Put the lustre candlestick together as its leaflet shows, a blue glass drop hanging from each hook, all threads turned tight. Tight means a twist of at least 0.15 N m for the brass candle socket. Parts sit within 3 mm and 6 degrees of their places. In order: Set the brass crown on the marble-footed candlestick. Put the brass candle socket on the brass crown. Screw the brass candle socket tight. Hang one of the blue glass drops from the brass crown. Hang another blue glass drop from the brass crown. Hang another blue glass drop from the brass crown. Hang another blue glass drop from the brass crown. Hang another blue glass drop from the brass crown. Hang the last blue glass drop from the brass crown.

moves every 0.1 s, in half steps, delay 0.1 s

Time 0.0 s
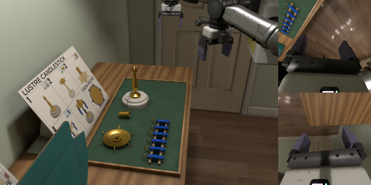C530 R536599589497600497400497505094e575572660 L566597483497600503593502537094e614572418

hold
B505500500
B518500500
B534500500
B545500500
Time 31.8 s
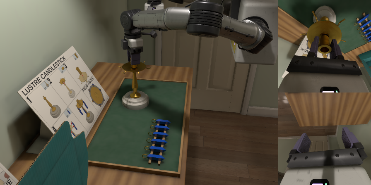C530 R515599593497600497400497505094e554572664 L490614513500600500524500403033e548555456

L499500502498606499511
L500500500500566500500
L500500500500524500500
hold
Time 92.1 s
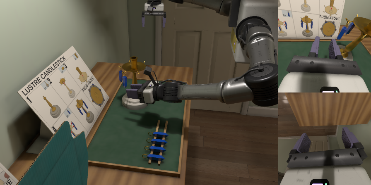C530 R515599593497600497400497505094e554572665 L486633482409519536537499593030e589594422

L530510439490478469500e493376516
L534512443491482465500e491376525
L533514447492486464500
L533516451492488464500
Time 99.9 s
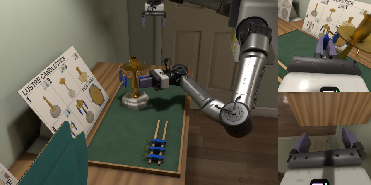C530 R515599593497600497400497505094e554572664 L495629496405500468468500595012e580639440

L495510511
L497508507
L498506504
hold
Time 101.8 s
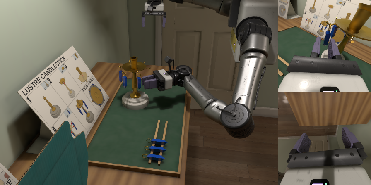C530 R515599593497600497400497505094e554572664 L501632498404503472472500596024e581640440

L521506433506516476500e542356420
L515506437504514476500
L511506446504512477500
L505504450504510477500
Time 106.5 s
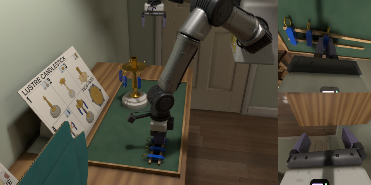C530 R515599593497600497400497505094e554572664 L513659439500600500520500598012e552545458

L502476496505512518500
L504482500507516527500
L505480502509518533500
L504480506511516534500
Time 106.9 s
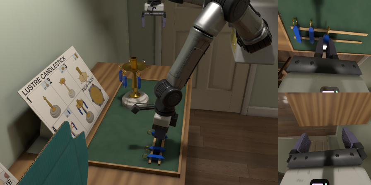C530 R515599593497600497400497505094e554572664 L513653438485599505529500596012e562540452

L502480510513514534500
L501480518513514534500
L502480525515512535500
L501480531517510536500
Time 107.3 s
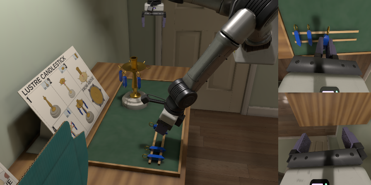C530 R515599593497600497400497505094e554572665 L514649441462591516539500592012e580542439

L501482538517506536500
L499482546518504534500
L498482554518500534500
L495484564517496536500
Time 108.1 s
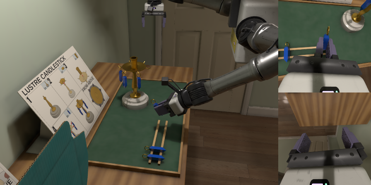C530 R515599593497600497400497505094e554572664 L512642466422554531537500593012e606566422

L483492602512478532500
L482494604508476530500
L481494606506474527500
L478496607505472524500
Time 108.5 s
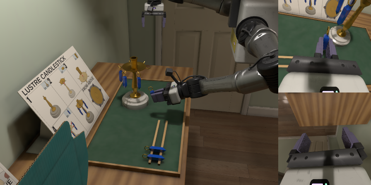C530 R515599593497600497400497505094e554572664 L509640488408533521522500598012e596582420

L475496605503472523500
L471494603501470522500e400658571
L468494602502470521500e397644596
L464492600501470518500
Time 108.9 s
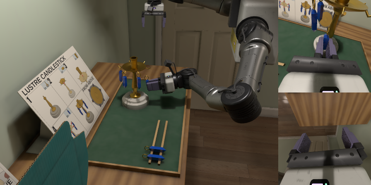C530 R515599593497600497400497505094e554572664 L503639510401517501501500600012e577615430

L458490598499470517500
L450480592497470516500
L443472582498470514500
L438462555498476510500
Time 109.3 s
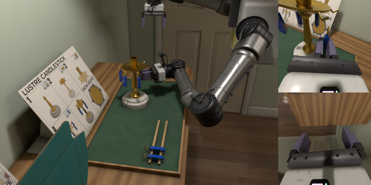C530 R515599593497600497400497505094e554572664 L494636530402505479479500598012e557638456

L439458528499482508500
L454466504
L474478495499496502500
L490488493
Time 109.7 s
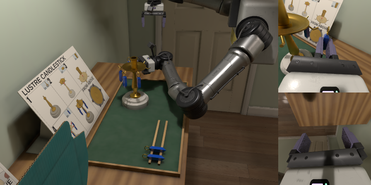C530 R515599593497600497400497505094e554572665 L482629535405500468468500595012e547641471

L497496497
hold
hold
hold
L504504486
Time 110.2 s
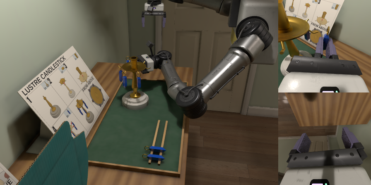C530 R515599593497600497400497505094e554572665 L482628535405500468468500595012e546640471

L508508473
L509510471
L508510477
L507510485
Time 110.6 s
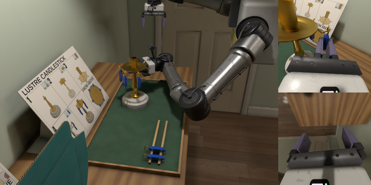C530 R515599593497600497400497505094e554572665 L483629530405500468468500595012e549639467

L504510486
L502508490
L502506495
hold
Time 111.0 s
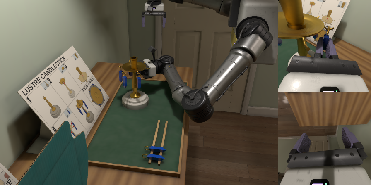C530 R515599593497600497400497505094e554572665 L484631527405500468468500595012e551639464

hold
hold
L500500500500500500512
hold
hold
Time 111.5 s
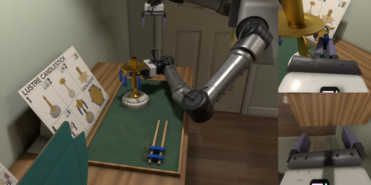C530 R515599593497600497400497505094e554572665 L484631527405500468468500595012e551639464

hold
hold
hold
L515500505e497498501
L532500512
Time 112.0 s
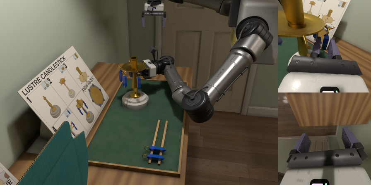C530 R515599593497600497400497505094e554572665 L484631527405500468468500595024e551639464

L544500520500506500500
L545500518502514496506
L545500478501522492500
L543498434502528490500
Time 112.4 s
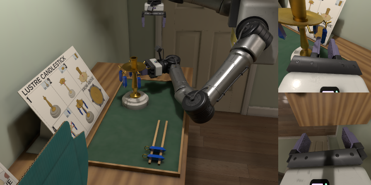C530 R515599593497600497400497505094e554572664 L492631531404501472472500596024e552640463

L534498404501530487500
L524500397502526486500
L514502395502522486500
L511504393500520485500
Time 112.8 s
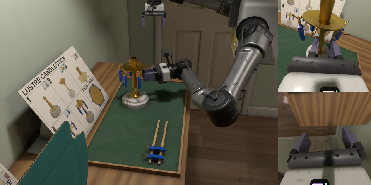C530 R515599593497600497400497505094e554572665 L500631513401510492492500600030e568624438

L508504390499520482500
L507506391498518479500
L505508391497518477500
L505510391498518475500
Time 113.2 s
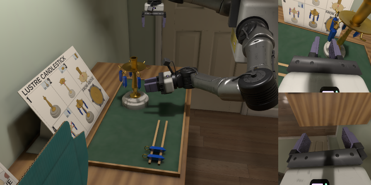C530 R515599593497600497400497505094e554572665 L502632490403522506506500600030e588595422

L503512390497516472500e569402494
L503516390495514467500
L503518396494514464500
L504518403492512464500
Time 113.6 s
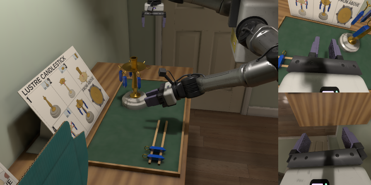C530 R515599593497600497400497505094e554572665 L502635470409539515517500599030e602573420

L504518414490510463500
L504520423491506461500
L504520434491504461500
L502520442489504462500
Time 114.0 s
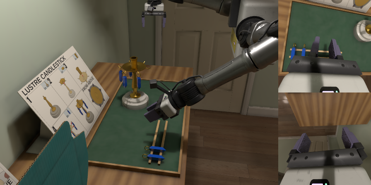C530 R515599593497600497400497505094e554572664 L503639448427565519525500597030e598556426

L504520451489502462500
L505522459489500460500
L505522465489498460500
L505520469489498462500
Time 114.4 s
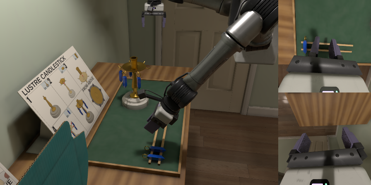C530 R515599593497600497400497505094e554572664 L504643437448584515526499596030e581542438

L507520475489498462500
L507520479489496462500
L507518485489494462500
L507518490490494463500
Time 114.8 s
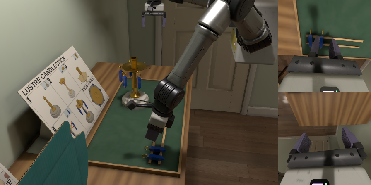C530 R515599593497600497400497505094e554572664 L505647432471595508525500597030e562539452

L506516492493496466500e442522546
L507512494494496473500e461520528
L503506497496498485500e480512515
hold
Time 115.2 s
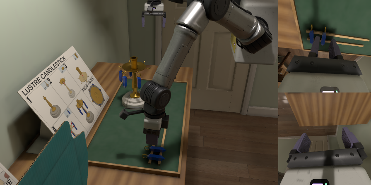C530 R515599593497600497400497505094e554572664 L507651430498600501521499598030e550543462

L500500500
hold
hold
hold
L512514497e507506485
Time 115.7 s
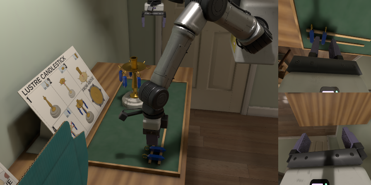C530 R515599593497600497400497505094e554572664 L507651429500600500521500598030e549543463

L520528494e513512471
L520542494e511522466
L513544495e507528470
L507536499e502524481
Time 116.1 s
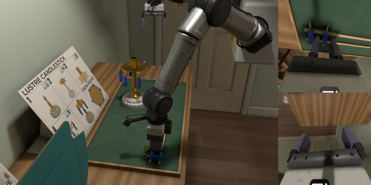C530 R515599593497600497400497505094e554572665 L510658428500600500521500598030e551546458

L503522499e498516490
Le497506497
hold
L500500500
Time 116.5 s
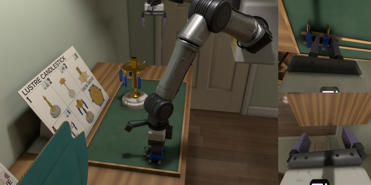C530 R515599593497600497400497505094e554572665 L511662428500600500521500598030e551549456

L502502501500498500470
hold
L500500500
hold
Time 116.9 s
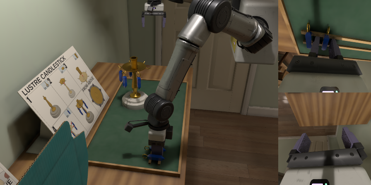C530 R515599593497600497400497505094e554572665 L511662428500600500520500598030e551550456

hold
hold
hold
hold
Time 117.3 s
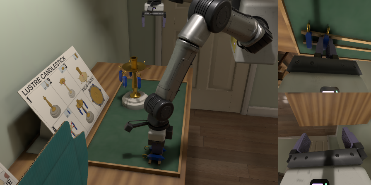C530 R515599593497600497400497505094e554572665 L511662428500600500520500598012e551549456

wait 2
L500478500
L499458502500502500500
L498452505500504509500
L499460513505508518500
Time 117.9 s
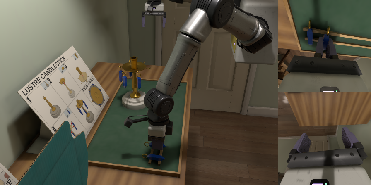C530 R515599593497600497400497505094e554572665 L511657429499600500521500598012e552546456

L503462528508512526500
L505462542509514533500
L504464554510516535500
L507470562511516534500
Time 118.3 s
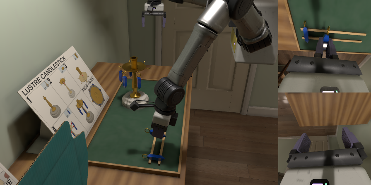C530 R515599593497600497400497505094e554572665 L511648435478597507529500596012e564538451

L507472567513516534500
L507474571515514535500
L508476574516514533500
L509478577517516532500
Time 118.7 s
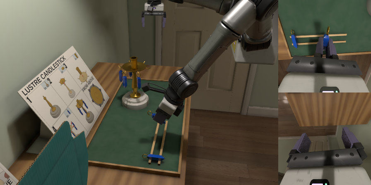C530 R515599593497600497400497505094e554572665 L512643448459589517539500592012e581536442

L508480580518516532500
L510482581518514532500
L509482583518514532500
L508482585518514532500
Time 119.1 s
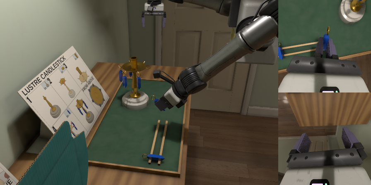C530 R515599593497600497400497505094e554572665 L515638467440572534550500587012e595545431

L507482587521514531500
L507484587521516531500
L506484588522516530500
L504484589524514530500
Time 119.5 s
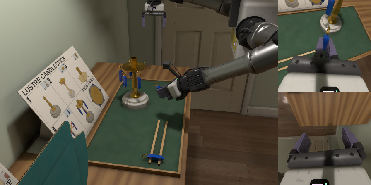C530 R515599593497600497400497505094e554572665 L516634485430551551559500581012e604563422

L503484591524512529500e486594487
L500484597526514529500e462582496
L498484598526514529500
L493482598526512529500
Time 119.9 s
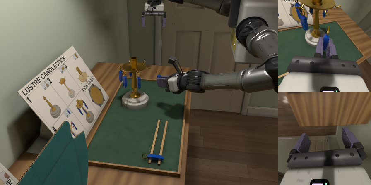C530 R515599593497600497400497505094e554572664 L517631505428525564567499575012e601583419

L485484601525508527500
L475488600524504524500
L459492582514498517500
L449496556506492507500
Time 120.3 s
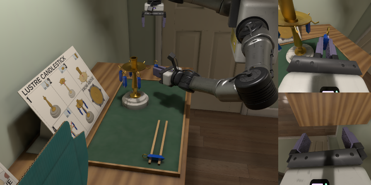C530 R515599593497600497400497505094e554572664 L513628526429500570570499571012e583598424

L457498527500492500500
L472500509497494497500
L487500501
L496500498498498499500
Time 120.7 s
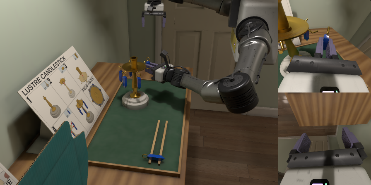C530 R515599593497600497400497505094e554572664 L505628531425500567567500575012e573605429

L501500498500498500500
hold
hold
L490504489
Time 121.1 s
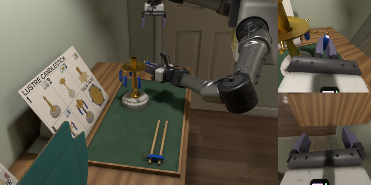C530 R515599593497600497400497505094e554572664 L504628531425500566566500575012e572605430

L481508478
L480510476
L484510482
L488510488
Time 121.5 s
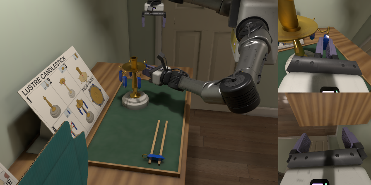C530 R515599593497600497400497505094e554572664 L501629527425500566566500575012e574605429

L490510489
L493508492
hold
L500502500
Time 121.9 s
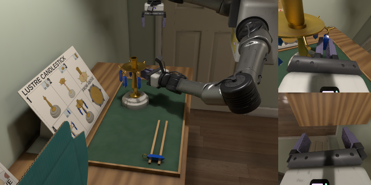C530 R515599593497600497400497505094e554572664 L499631525425500566566500575012e574605429

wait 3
L498500499500500500512
hold
L500500500
hold
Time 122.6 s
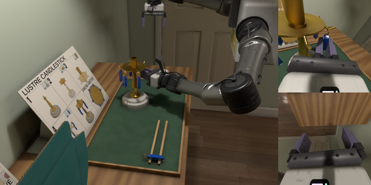C530 R515599593497600497400497505094e554572664 L499631525425500566566500575017e574605429

hold
hold
hold
hold
L514500489
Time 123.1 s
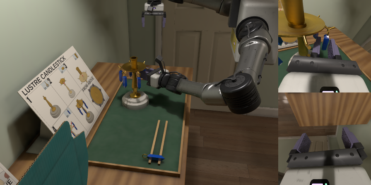C530 R515599593497600497400497505094e554572664 L499631525425500566566500575024e574605429

L528500477
L538502473497504497500
L544502476491510491506
L547502460483510484500
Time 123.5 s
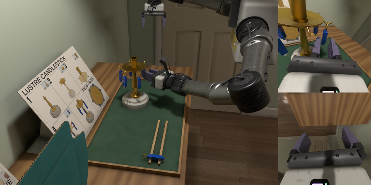C530 R515599593497600497400497505094e554572664 L505632521426502567567500574024e579602426

L548504438478508477500
L539506419474502471500
L523506414473496472500
L511502422476494476500
